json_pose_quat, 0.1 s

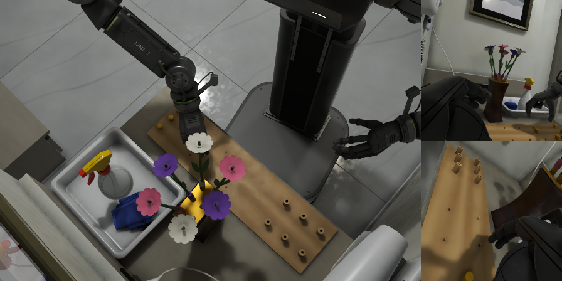R 351 -115 830, 1 -1 -100, 71 70 0, 66, tips 13 0 104, 20 79 106, 5 79 105, -8 34 55, -18 33 51. L 196 200 925, 15 -87 -47, -91 6 -40, 81, tips 13 11 103, 17 -89 104, 3 -90 106, -11 -90 102, -24 -88 86. Base. Camera 687 201 1912, -29 -25 -92, -52 85 -6
{"right": {"position": [0.351, -0.115, 0.830], "rotation": [0.006, 0.387, 0.922, -0.003], "gripper": 0.066, "thumb": [0.013, 0.000, 0.104], "index": [0.020, 0.079, 0.106], "middle": [0.005, 0.079, 0.105], "ring": [-0.008, 0.034, 0.055], "little": [-0.018, 0.033, 0.051]}, "left": {"position": [0.196, 0.200, 0.925], "rotation": [0.232, 0.508, -0.690, 0.461], "gripper": 0.081, "thumb": [0.013, 0.011, 0.103], "index": [0.017, -0.089, 0.104], "middle": [0.003, -0.090, 0.106], "ring": [-0.011, -0.090, 0.102], "little": [-0.024, -0.088, 0.086]}, "base": [0.000, 0.000, 0.000]}

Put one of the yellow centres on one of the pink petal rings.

{"right": {"position": [0.353, -0.124, 0.802], "rotation": [0.001, 0.389, 0.921, -0.002]}, "left": {"rotation": [0.232, 0.508, -0.689, 0.461]}}
